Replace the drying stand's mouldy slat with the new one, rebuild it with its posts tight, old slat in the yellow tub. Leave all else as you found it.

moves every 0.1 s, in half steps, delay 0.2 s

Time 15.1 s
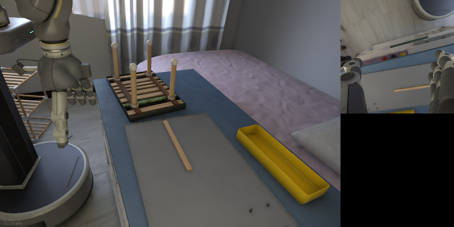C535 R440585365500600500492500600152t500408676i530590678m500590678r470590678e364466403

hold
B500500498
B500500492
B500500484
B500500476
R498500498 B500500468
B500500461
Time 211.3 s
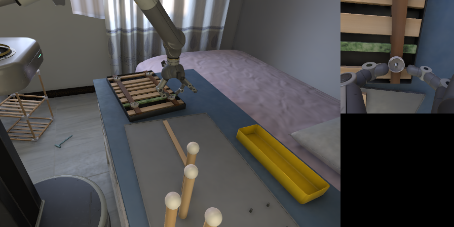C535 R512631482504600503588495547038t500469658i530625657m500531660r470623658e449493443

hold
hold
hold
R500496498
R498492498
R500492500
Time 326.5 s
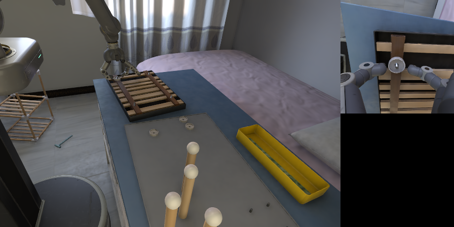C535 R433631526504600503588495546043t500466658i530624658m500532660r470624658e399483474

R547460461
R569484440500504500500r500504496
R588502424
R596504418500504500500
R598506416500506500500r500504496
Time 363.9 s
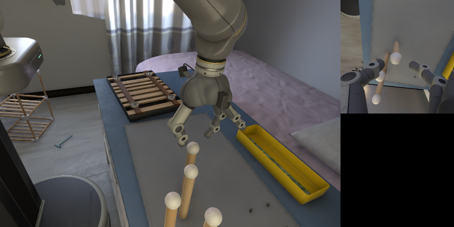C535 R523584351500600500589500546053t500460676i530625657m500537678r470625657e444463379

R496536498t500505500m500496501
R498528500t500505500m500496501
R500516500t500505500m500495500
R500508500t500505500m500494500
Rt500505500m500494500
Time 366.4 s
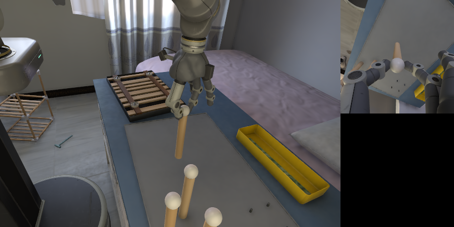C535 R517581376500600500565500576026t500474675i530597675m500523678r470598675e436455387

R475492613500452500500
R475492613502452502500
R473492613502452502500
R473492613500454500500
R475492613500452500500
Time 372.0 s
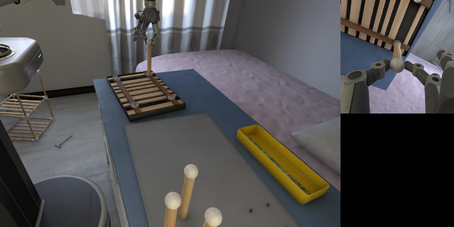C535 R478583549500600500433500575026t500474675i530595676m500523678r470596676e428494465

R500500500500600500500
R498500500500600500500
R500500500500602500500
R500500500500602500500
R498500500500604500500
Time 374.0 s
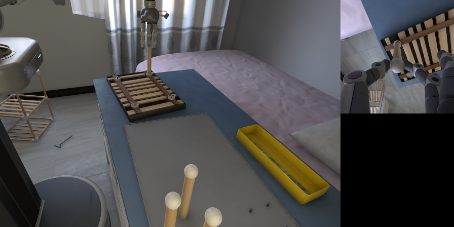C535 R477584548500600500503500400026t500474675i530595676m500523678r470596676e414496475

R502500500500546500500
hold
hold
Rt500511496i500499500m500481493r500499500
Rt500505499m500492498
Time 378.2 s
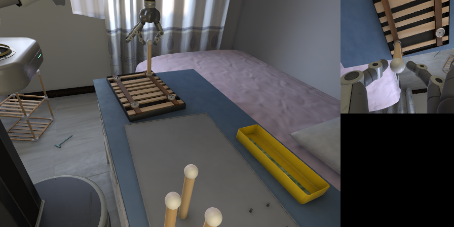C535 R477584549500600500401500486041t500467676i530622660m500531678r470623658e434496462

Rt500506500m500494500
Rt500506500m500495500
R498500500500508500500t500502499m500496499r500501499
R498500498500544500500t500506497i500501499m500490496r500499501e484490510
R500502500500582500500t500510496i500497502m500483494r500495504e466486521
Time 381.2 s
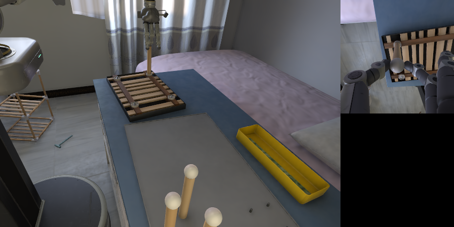C535 R477584548500600500518500402027t500473675i530602674m500524678r470596675e413496475

R500498500500580500500
R500498500500538500500
hold
hold
Rt500509498i500505497m500487496r500499501
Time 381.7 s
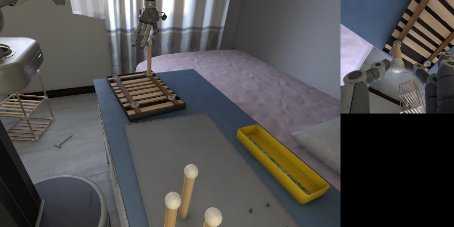C535 R477584548500600500445500416027t500473675i530602674m500524678r470596675e411499477

Rt500503499i500502499m500495499r500499500
Rt500499500i500501500m500501500r500500499
R500500500500492500500t500498500i500499500m500502500r500501500
R500500500500456500500t500497500m500503500r500501500
R500500498500418500500t500496500i500497502m500503500
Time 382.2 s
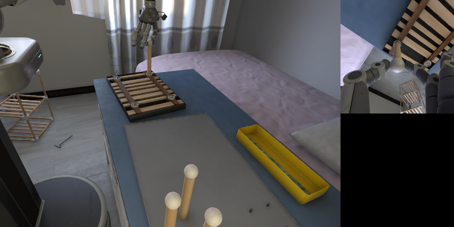C535 R477583549500600500446500416030t500472676i530602674m500526678r470595675e411499477

R500500498500400500500t500496500i500510494m500504500r500514493
R500500498500396500500i500515490r500517491
R500500500500396500500t500498500i500518487r500516490
R500500500500398500500r500512491
R500498500500398500500i500509493r500512491
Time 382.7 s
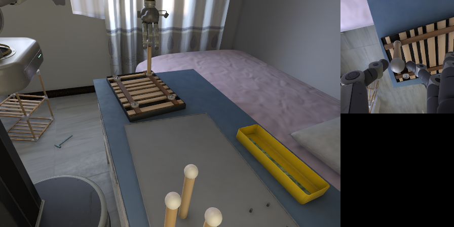C535 R477584549500600500525500403040t500468676i530611668m500531678r470610669e414497475

R500498498500396502500i500505495r500509493
R500500498500398502500i500504496r500506495
R500500500502398500500r500502498
R500500500502396500500
R500498498500398500500r500501499
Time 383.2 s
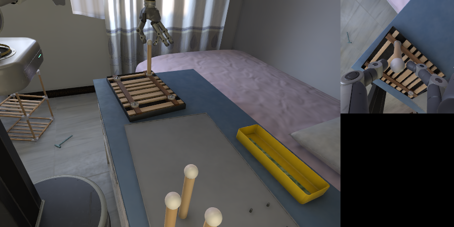C535 R477584549500600500595500468041t500467676i530623658m500531678r470624657e418495472

R502500498500398500500r500504497
R500500500500396500500
R500500500500398500500r500502498
R498498500500398500500
R500500500500398500500
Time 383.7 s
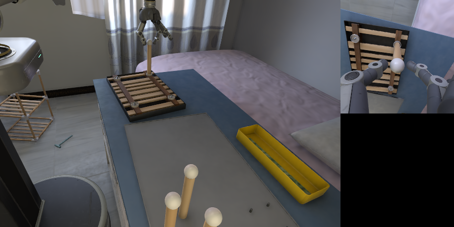C535 R477584548500600500578500562041t500467676i530624657m500531678r470625657e421493470

R500500500500398500500
R500500498500398500500
R500500498500396500500
R500498500500396500500
R500500500500400500500
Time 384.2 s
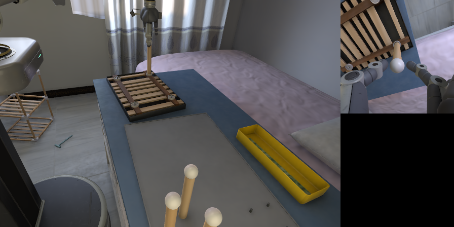C535 R477584548500600500491500600041t500467676i530624657m500531678r470625656e425493467

R500500500500402500500
R500500500500402500500
R500500500500402500500
R500500500500402500500
R500500498498402500500
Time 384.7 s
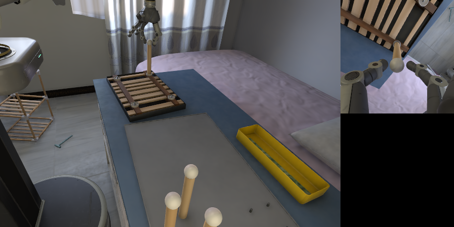C535 R477583549500600500413500549041t500467676i530624657m500531678r470625656e428494465

R500498498500422500500e520508490
R500498500500462500500
R502500500500490500500
hold
hold
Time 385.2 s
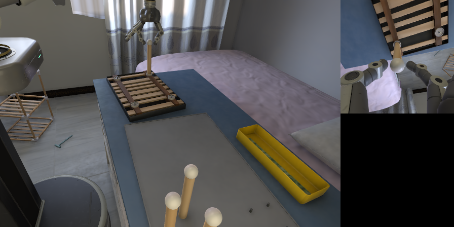C535 R477583548500600500401500487041t500467676i530624657m500531678r470625656e432495463

hold
Rt500503500m500496500
R500500498t500505500m500494500
Rt500505500
Rt500505500m500494500
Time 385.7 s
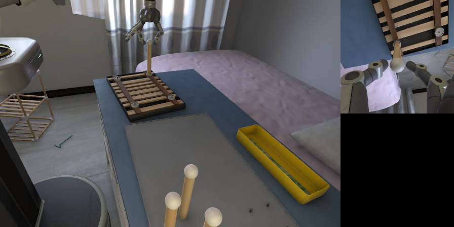C535 R477584549500600500401500487038t500468676i530624657m500529678r470625656e432495463

Rt500505500m500494500
R500498500500508500500t500502499m500495498r500499501
R500500500500542500500t500506498i500495504m500489496r500494505e488496508
R500500500500580500500t500511496i500493506m500483493r500493506
R500498500500596500500i500492506m500482493r500493506
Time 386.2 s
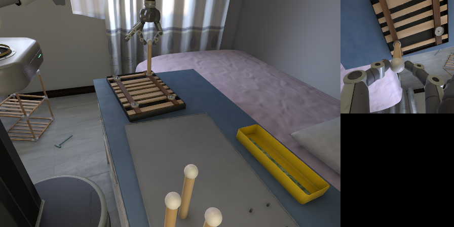C535 R477584548500600500400500494030t500472676i530624657m500525679r470625657e432495463

R500498498500598500500t500512496i500492506r500492506
R500498498500598498500i500492506m500482494r500492506
R500498500500598498500i500492505r500492506
R500498500500600500500i500492505r500492505
R500498498500600500500i500492505r500492505
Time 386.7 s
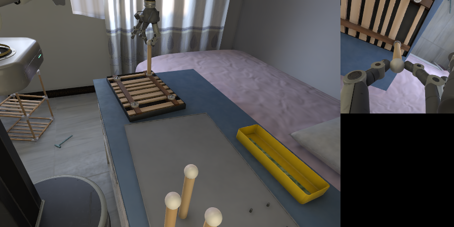C535 R477584548500600500427500568028t500473675i530613666m500524678r470614666e428494465

R500498498500598500500i500492505r500493504
R500498498500600500500i500492504r500493504
R500498498500602500500i500492504
R500498498500602500500
R500498500500604500500i500496502r500497501
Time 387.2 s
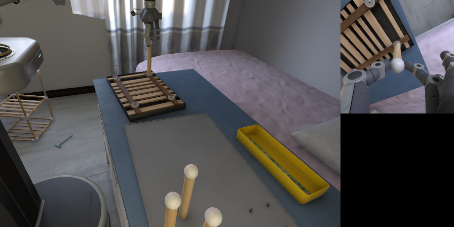C535 R477584548500600500524500597028t500473675i530600674m500524678r470601674e425494467

R500498500500604500500
R498498498500602500500
R498498498500602500500r500497501
R500498500500604500500
R500498500500604500500
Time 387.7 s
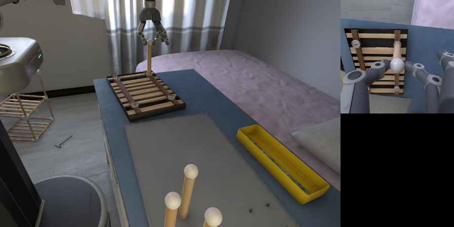C535 R477584548500600500594500533028t500473675i530595676m500524678r470597675e422494469

R500498500500602498500
R500498500500602498500
R500498500500604500500
R500498500500604500500
R500498500500602500500
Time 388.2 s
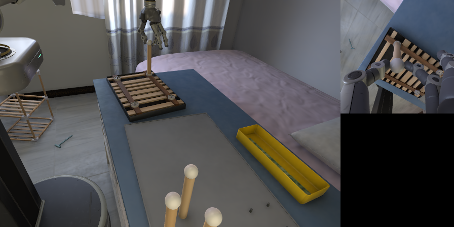C535 R477584548500600500579500439028t500473675i530595676m500524678r470595676e418494472

R500498500500602500500
R500498500500604500500
R500498500500604500500
R500498500500602498500
R500498500500586498500
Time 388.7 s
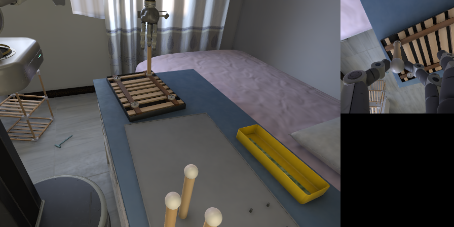C535 R477584548499600500492500400028t500473675i530595676m500524678r470595676e415496475

R500498500500546500500
hold
hold
Rt500510497m500484495
Rt500504499m500493498
Rt500499500m500501500
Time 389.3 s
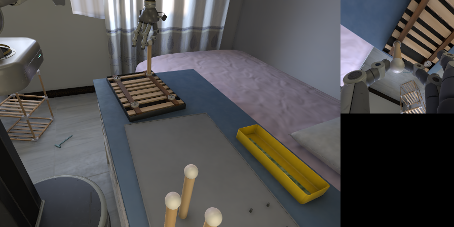C535 R477584548500600500445500416028t500473675i530595676m500524678r470595676e412498476

R500498498500494500500t500498500m500502500
R500498498500456500500t500497500m500502500
R500500498500416500500t500496500m500503500
R500500500500400500500t500496500i500512494m500504500r500512494
R500500500500398500500i500517491r500517491
R500498500500398500500i500517490r500517490
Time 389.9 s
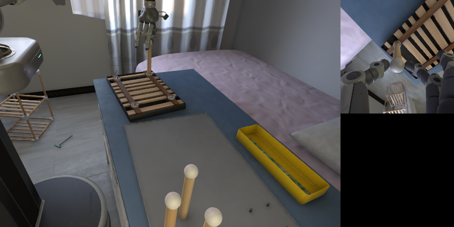C535 R477584548500600500476500403034t500470676i530595676m500528678r470595676e413497475

R500500498500396500500i500516489r500516489
R500500498500396500500i500513490r500513490
R500500500500398502500i500510492
R500498500500398502500r500505496
R500500500500398500500
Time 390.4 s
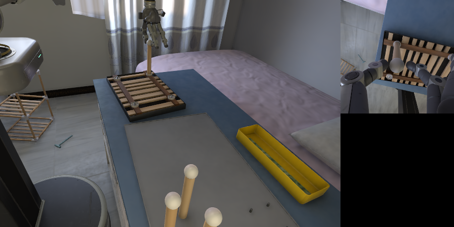C535 R477584548500600500560500420040t500467676i530617663m500531678r470617663e417495473

R500500500500398500500
R500498498500396500500
R500500498500396500500
R500500498500398502500
R500500500500398502500
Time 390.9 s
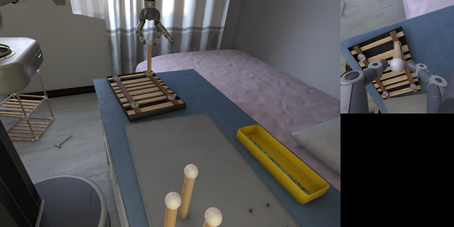C535 R477584548500600500599500517040t500467676i530624658m500531678r470625657e421494470

R502500500500398500500
R500500500500398500500
R500498498500398500500
R500500498500398500500
R500500500500398500500
